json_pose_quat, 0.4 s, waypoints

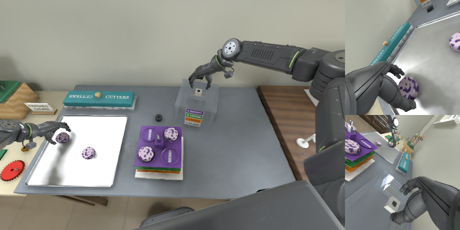R 589 -259 189, 0 0 -100, 46 89 0, 53, tips 13 7 105, 20 72 106, 6 72 105, -8 34 55, -18 33 50. L 584 407 28, 0 0 -100, -77 64 0, 64, tips 13 -2 104, 20 -79 106, 5 -79 106, -9 -34 55, -18 -32 50. Base. Camera 127 -17 657, 58 -14 -80, -24 -97 0
{"right": {"position": [0.589, -0.259, 0.189], "rotation": [0.000, -0.237, -0.972, 0.000], "gripper": 0.053, "thumb": [0.013, 0.007, 0.105], "index": [0.020, 0.072, 0.106], "middle": [0.006, 0.072, 0.105], "ring": [-0.008, 0.034, 0.055], "little": [-0.018, 0.033, 0.050]}, "left": {"position": [0.584, 0.407, 0.028], "rotation": [0.000, -0.422, 0.907, 0.000], "gripper": 0.064, "thumb": [0.013, -0.002, 0.104], "index": [0.020, -0.079, 0.106], "middle": [0.005, -0.079, 0.106], "ring": [-0.009, -0.034, 0.055], "little": [-0.018, -0.032, 0.050]}, "base": [0.000, 0.000, 0.000]}

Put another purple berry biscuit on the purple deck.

{"right": {"thumb": [0.013, 0.006, 0.104], "middle": [0.005, 0.072, 0.105]}, "left": {"position": [0.584, 0.407, 0.020], "rotation": [0.001, -0.424, 0.906, -0.001], "gripper": 0.051, "thumb": [0.013, -0.010, 0.104], "index": [0.020, -0.074, 0.106], "middle": [0.005, -0.071, 0.106]}}
